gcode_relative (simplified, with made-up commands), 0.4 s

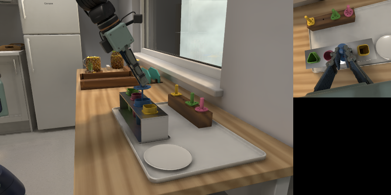R 476 -96 170, 49 -11 -87, -24 -97 -1, 11. Camera 64 -686 323, 57 77 -29, 81 -59 -1

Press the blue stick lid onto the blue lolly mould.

G91 G1 X-0.2 Y-0.9 Z-20.5 A-0.2 B0.0 C0.3 S0.0
